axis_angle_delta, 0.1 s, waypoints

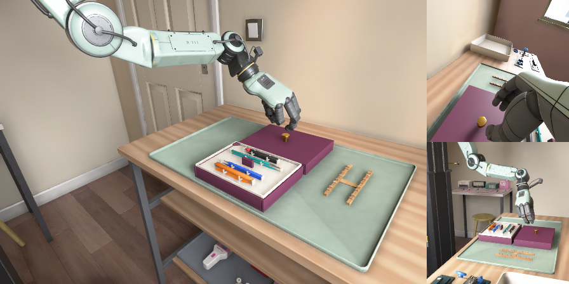R 732 -87 116, 32 7 -95, 17 -98 -2, 40, tips 19 26 149, 30 85 150, 8 86 150, -13 48 80. Camera 206 -623 422, 42 79 -45, 86 -50 -7

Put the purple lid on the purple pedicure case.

position: 2.3 0.6 -0.2; rotation: -0.11 -0.19 0.97 5.6; gripper: 4.0; thumb: 0.0 0.1 0.0; index: 0.0 -0.1 0.0; middle: 0.0 -0.1 0.0; ring: 0.0 0.0 0.0
